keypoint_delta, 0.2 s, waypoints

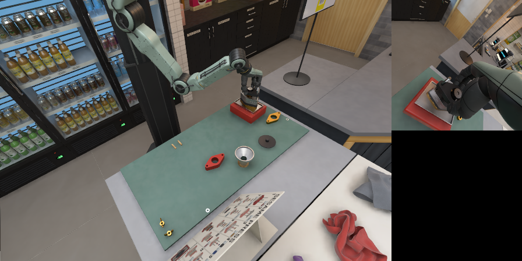R 242 660 922, 4 100 -6, 77 0 64, 49, tips 19 22 149, 31 91 150, 8 91 150, -13 51 68. Base. Camera 1685, -7 72 69, 100 10 0

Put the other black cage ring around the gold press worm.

R499515500512500510489500491t503539488i498479495m498479493r500499500 B500500500
